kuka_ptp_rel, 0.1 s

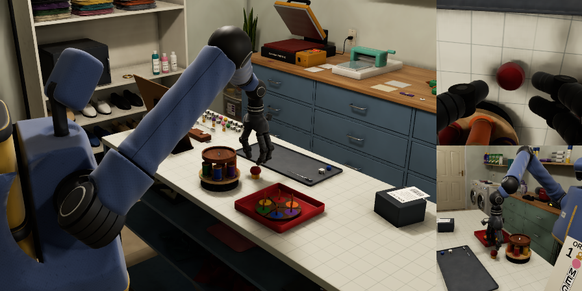R joints 132 -8 -129 84 -49 45 -100, 768 217 88, 0 0 -100, 26 -97 0, 46, tips 0 -35 176, 15 34 177, -15 34 178. Torso joints 462. Camera -105 -1404 899, 38 84 -38, 91 -41 -2

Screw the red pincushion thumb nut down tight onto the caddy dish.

PTP_REL {A1 -0.13, A2 0.03, A3 -0.02, A4 0.10, A5 0.05, A6 -0.19, A7 0.06}
GRIP(52.7)
